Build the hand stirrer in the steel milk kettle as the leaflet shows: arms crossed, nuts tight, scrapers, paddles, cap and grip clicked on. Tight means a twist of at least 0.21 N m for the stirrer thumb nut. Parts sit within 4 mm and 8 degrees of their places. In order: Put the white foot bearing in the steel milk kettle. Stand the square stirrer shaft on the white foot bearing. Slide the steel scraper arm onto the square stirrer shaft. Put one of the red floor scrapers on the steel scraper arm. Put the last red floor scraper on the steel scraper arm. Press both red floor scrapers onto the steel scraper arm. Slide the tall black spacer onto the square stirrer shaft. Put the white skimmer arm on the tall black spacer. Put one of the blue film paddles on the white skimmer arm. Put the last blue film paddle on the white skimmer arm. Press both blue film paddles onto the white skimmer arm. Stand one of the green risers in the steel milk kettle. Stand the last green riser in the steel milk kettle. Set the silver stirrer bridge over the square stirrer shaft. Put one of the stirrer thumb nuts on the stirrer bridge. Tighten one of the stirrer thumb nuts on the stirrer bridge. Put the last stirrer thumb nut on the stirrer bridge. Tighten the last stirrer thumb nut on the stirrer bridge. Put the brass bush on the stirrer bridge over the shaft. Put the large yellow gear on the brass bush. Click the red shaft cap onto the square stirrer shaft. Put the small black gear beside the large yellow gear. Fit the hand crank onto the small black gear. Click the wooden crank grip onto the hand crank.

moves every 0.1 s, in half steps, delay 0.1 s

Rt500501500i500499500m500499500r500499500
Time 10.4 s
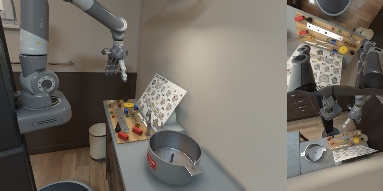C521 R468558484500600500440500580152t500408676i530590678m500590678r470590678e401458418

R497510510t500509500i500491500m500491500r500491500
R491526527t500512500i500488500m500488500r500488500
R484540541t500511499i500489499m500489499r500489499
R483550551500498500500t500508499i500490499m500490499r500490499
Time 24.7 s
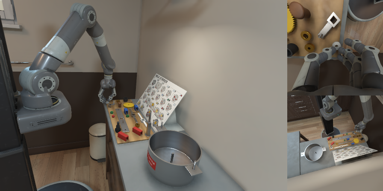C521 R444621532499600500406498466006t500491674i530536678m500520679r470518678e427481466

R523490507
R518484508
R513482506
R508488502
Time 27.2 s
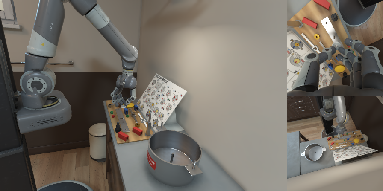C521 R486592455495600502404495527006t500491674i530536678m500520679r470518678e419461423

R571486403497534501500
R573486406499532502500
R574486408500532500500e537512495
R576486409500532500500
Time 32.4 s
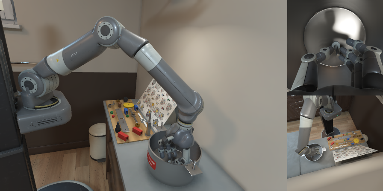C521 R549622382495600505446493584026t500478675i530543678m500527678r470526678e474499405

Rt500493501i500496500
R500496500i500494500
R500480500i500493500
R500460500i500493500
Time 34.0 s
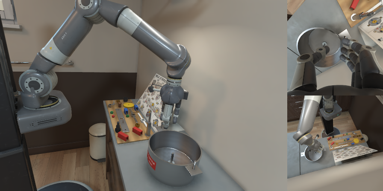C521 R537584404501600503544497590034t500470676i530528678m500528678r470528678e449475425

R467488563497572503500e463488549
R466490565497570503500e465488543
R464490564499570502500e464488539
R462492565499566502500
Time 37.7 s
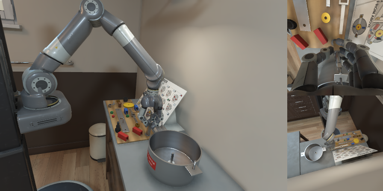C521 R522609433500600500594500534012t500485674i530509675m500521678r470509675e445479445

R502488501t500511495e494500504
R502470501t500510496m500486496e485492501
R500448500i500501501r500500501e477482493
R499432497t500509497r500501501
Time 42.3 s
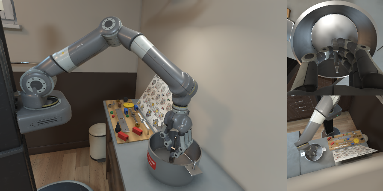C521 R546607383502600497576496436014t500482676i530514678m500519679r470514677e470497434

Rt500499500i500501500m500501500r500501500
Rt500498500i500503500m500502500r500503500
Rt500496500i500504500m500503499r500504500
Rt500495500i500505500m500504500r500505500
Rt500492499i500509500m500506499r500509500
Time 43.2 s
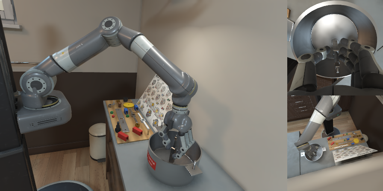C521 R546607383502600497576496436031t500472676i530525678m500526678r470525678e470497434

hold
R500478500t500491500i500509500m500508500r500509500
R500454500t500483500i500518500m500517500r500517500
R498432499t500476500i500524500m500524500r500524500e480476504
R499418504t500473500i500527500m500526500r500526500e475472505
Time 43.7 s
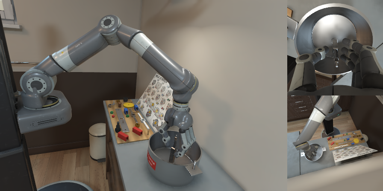C521 R546603382503600496576496436045t500465676i530533678m500533678r470533678e468495434

R492412518t500472500i500527500m500527500r500527500e467466506
R482416536t500473500i500527500m500525500r500527500
R465450569498498499500t500471499i500525500m500522500r500527499
R451486600496498499500t500475500i500519501m500523500r500520500
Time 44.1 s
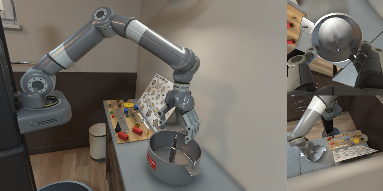C521 R544583388504600496576495436116t500430677i530571679m500570679r470571679e456485439

R442508614497498497500t500484500
R442512614497498497500i500509499m500510499r500508499
R443514610497498497500t500495499e425480556
R443516610495498496500t500497499
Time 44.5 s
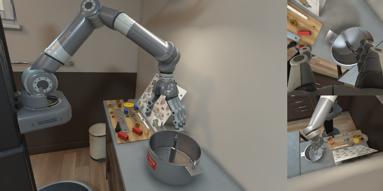C521 R532584413507600494577491437152t500410677i530588679m500590678r470589678e439478451

R442518614495498496500i500501500r500501500
R443516612496500494500
R446522609497498495500
R446528609497498497500
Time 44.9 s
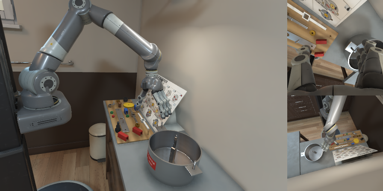C521 R520588437512599490577485438152t500408676i530591678m500590678r470591678e423475460

R447538605497498497500
R449550599497498495500e452524552
R457564581
R470570560
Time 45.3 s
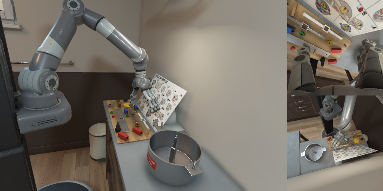C521 R508597460515598488577480440152t500407676i530590678m500590678r470591678e413480472

R485564533
R494550513
R497526501
R501508498
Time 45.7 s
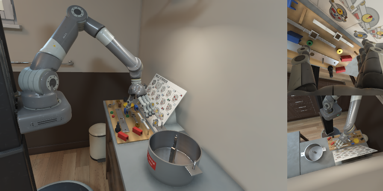C521 R505610466515598488577481440152t500407676i530590678m500590678r470590678e415485476

R500500500
R500500500500500500500
R500502500
R500516500
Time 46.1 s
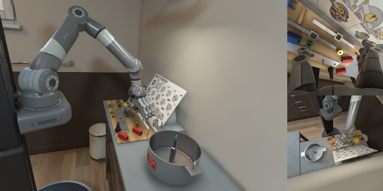C521 R505610466515598488577481439152t500407676i530590678m500590678r470590678e415485476

R500530500
R500530500
R500522500
R498512499
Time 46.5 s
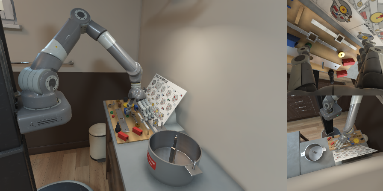C521 R505615467515598488577481439152t500407676i530590678m500590678r470590678e417487478

hold
hold
hold
R503504490
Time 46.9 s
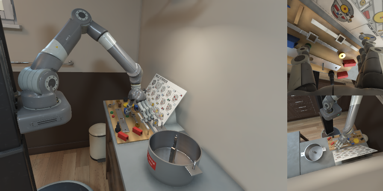C521 R505617466514598489577482439152t500407676i530590678m500590678r470590678e418487478

R508504482
R510502476t500502501
R508502475
R507502477t500503502
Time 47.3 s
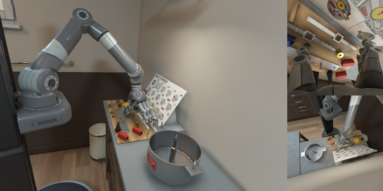C521 R507617463514598489577482439152t500405675i530590678m500590678r470590678e421486476

R506502481t500504502
R506502483
R505502485t500505502
R505502491
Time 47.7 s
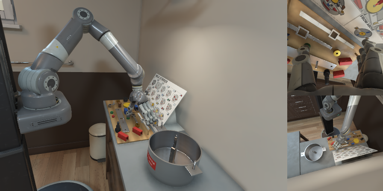C521 R508617459514598489577482439152t500406675i530590678m500590678r470590678e422486475

hold
R503496499
R501488498
R500478500
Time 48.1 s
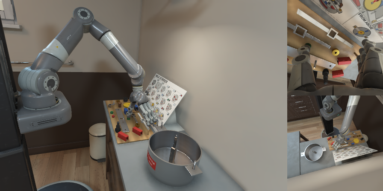C521 R508616458514598489577482439152t500409677i530590678m500590678r470590678e422485474

R500470500t500499500
R501476498t500498499
R500486500
R502492501
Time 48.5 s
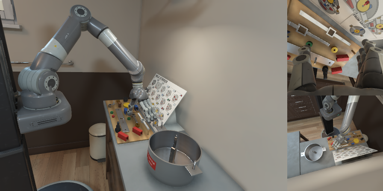C521 R508611458515598488577481439152t500408677i530590678m500590678r470590678e419483473

hold
hold
hold
R491498514500496500500t500508500i500492500m500491500r500491500
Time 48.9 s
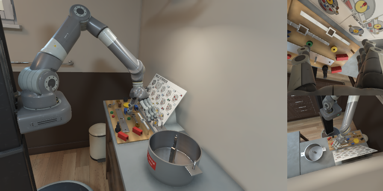C521 R509610458515598488577481440152t500408676i530590678m500590678r470590678e419483473

R482496530501488503500t500512500i500488500m500488500r500488500
R477498539503468505500t500511500i500489500m500489500r500489500
R476502541506450508500t500509499i500490499m500489499r500489499e504476470
R478504541505440512500t500507500i500489500m500489500r500489500
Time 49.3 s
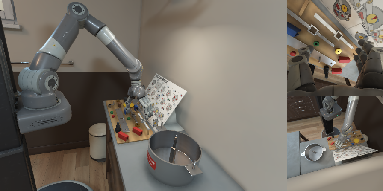C521 R505610465514599492587484454135t500419677i530578679m500577678r470577678e417481471

R478506543504436514500t500507500i500489500m500489500r500489500
R477506545502434513500t500506500i500489500m500488500r500488500
R478504543502436513500t500507499i500489500m500488500r500488500
R476506543500442513500t500508499i500489500m500488500r500488500
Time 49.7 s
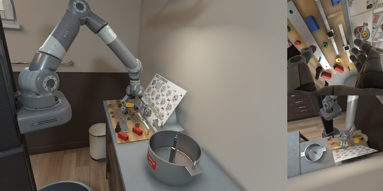C521 R499611476505600500600495507109t500428677i530562678m500561678r470561678e422477463

R479508539499450510500t500509499i500489500m500488500r500488500
R484516529500470506500t500509500i500489500m500488500r500488500
R492522518501488503500t500510500i500488500m500488500r500488500
R496516507t500511500i500488500m500488500r500488500
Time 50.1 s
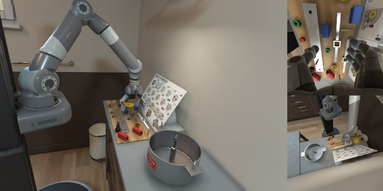C521 R495615483500600500595500532085t500438676i530549678m500546678r470546678e425479464

Rt500511500i500488500m500488500r500488500
Rt500511500i500488500m500488500r500488500
Rt500512500i500488500m500488500r500488500
Rt500512500i500489500m500495500r500495500
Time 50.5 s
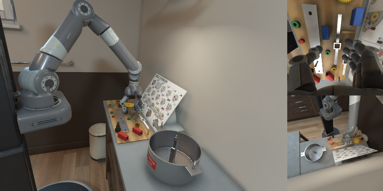C521 R495615483500600500595500532058t500451676i530534678m500532678r470532678e425479464

Rt500512500i500494500m500495500r500495500
Rt500512500i500496500
Rt500512500
Rt500502499i500498499m500498499r500498499
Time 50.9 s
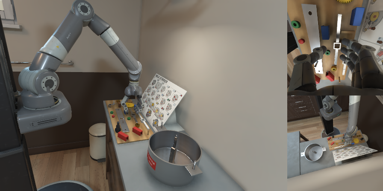C521 R495615483500600500595500532042t500463676i530528678m500528678r470528678e425479464

Rt500507498i500495499m500495499r500495499
Rt500502500i500500499m500499500r500499500
Rt500507499i500498500m500498500r500498500
Rt500500501i500502501m500502501r500502501
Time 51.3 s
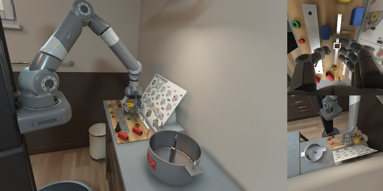C521 R495615483500600500595500532032t500469675i530525677m500525678r470525678e425479464

R504512501t500501500i500501500m500501500r500501500
R510526503500502500500i500502500m500502500r500502500
R510530503t500501500
R504524501
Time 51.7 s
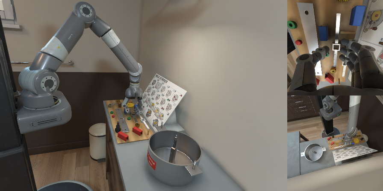C521 R496619483500600500595500531033t500470675i530526678m500526678r470526678e427480466

R500512500500500500500
hold
R498502499
R492500498
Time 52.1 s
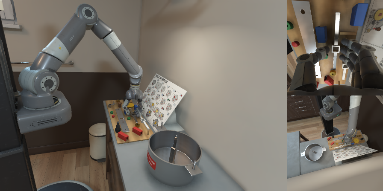C521 R496622483500600500595500531033t500471675i530527678m500527678r470527678e428482467

R489500496
R489500496
R492500498
hold
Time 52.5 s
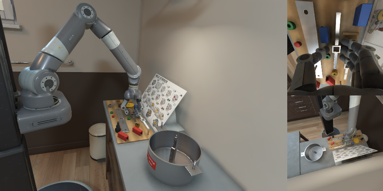C521 R494622483500600500595500531033t500471675i530527678m500527678r470527678e427481467

R503500499
R506500500
R506504502
R504508501
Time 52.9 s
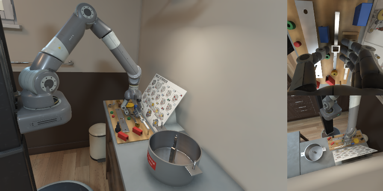C521 R495622483500600500595500531033t500471675i530527678m500527678r470527678e428482467

hold
R500502500
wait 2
Rt500504500i500496500m500495500r500496500
hold
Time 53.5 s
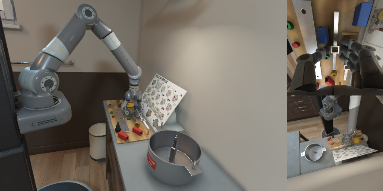C521 R495623483500600500595500531033t500471675i530527678m500527678r470527678e428482467

Ri500496500r500496500
Rt500504500i500496500m500495500r500496500
Rt500499500i500496500m500500501r500496500
Ri500496500m500501500r500496500
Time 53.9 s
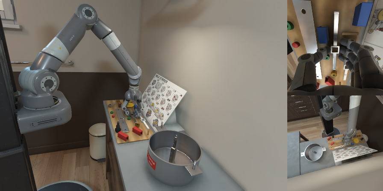C521 R495623483500600500595500531025t500474676i530522678m500523678r470522678e428482467

Ri500496500r500496500
Ri500496500r500496500
Ri500496500r500496500
Ri500496500r500496500
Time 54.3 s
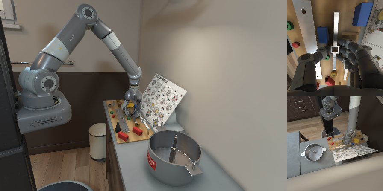C521 R495623483500600500595500531028t500473675i530517678m500524678r470517678e428482467

Ri500496500r500496500
Ri500495500r500495500
Ri500499500m500499500r500499500
Rt500508498i500497499m500495499r500497499
